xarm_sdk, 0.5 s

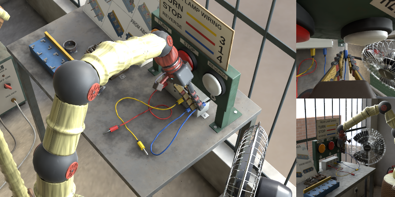R 612 130 1001, 31 -41 -86, 14 -87 47, 15. Camera -30 -650 2345, 30 52 -80, 86 -51 0
arm.set_servo_cartesian([612.5, 130.0, 1000.9, 151.5, -12.1, 15.8])
arm.set_gripper_position(94)

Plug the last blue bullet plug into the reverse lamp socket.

arm.set_servo_cartesian([632.3, 132.2, 1002.4, 151.4, -12.0, 16.7])
arm.set_gripper_position(0)
